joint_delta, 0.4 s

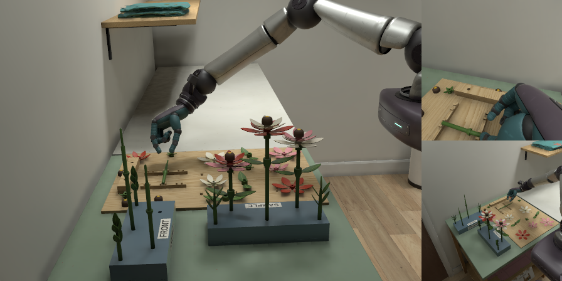R joints 45 76 33 57 28 40 -47, 703 -160 76, 0 61 -80, 100 0 0, 10, tips 15 29 124, 16 64 125, 7 44 74, -10 40 66, -22 39 59. Torso joints 711. Base. Camera 572 1075 532, 0 -94 -33, -100 1 -4

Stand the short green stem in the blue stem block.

R498521502490499491487499t500500500i500500500m500500500r500500499l500500500
